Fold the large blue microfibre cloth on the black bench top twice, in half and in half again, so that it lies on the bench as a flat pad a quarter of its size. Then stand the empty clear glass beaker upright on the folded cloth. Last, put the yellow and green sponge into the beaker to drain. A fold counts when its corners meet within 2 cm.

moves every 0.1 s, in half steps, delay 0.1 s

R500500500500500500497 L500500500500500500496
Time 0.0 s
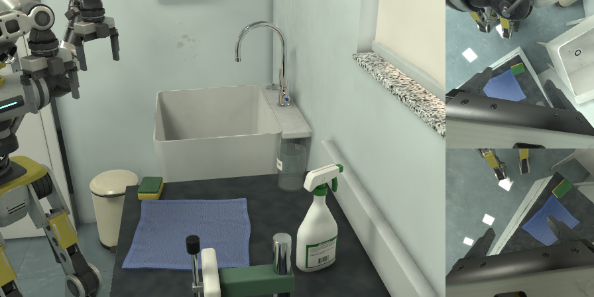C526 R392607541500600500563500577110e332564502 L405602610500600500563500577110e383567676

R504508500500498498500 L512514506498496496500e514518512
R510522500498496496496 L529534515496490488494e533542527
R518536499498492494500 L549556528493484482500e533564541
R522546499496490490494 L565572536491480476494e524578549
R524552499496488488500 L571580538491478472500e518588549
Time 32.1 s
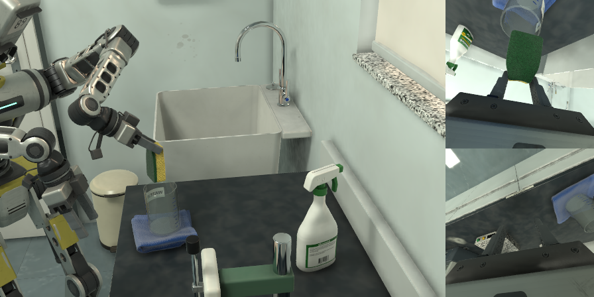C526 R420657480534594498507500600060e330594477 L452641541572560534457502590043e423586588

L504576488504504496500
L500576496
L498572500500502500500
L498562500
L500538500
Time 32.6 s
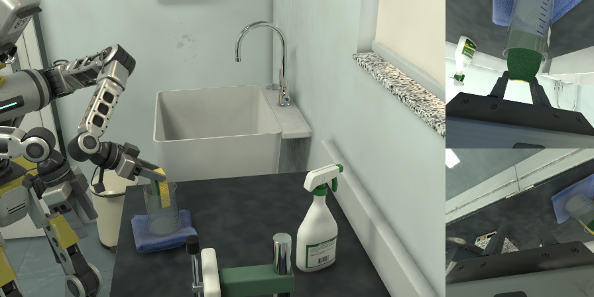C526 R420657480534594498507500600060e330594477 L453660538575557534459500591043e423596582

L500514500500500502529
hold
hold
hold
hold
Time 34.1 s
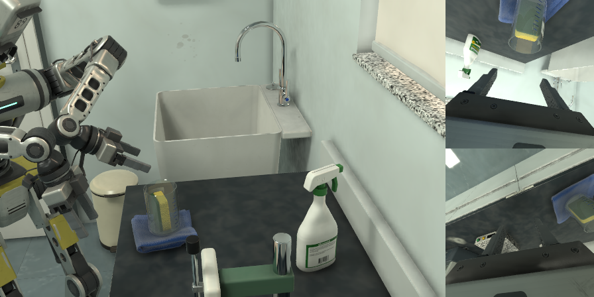C526 R420657480534594498507500600060e330594477 L442642533575558533460500591090e417585580

L480476491e476480491
L494492496
L500500500
hold
hold
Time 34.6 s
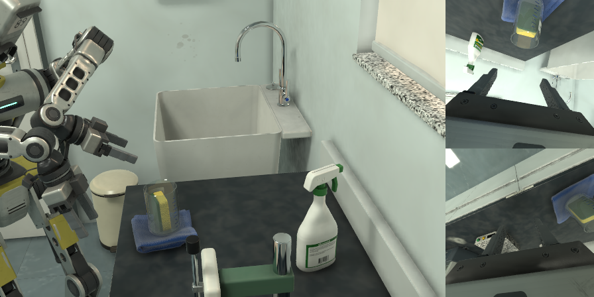C526 R420657480534594498507500600060e330594477 L437636531575557533460500591090e411580579

hold
hold
hold
hold
hold
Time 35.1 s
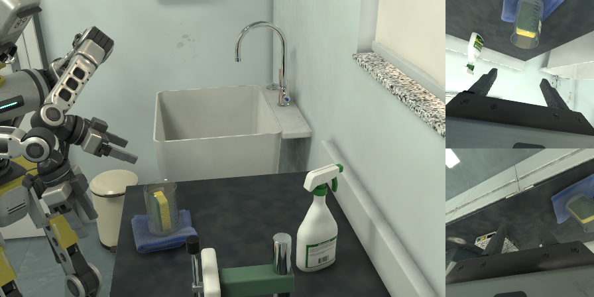C526 R420657480534594498507500600060e330594477 L437636531575557533460500591090e411580579

done
